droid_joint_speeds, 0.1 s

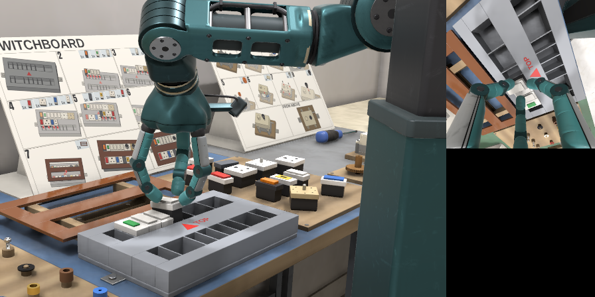R joints -87 4 87 -40 -98 -81, 170 304 72, 2 1 -100, -96 27 -2, 28, tips 0 -21 153, 18 11 153, -21 12 153. Torso joints 843. Base. Camera -674 336 340, 97 -11 -23, -11 -99 4

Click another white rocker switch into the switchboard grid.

[0.04, 0.04, 0.02, 0.00, -0.04, -0.09, 0.88, 0.000, 0.027, 0.000, -0.023, -0.017, -0.001, 0.018, -0.015, 0.006, 0.000, 0.000, 0.000, 0.00]
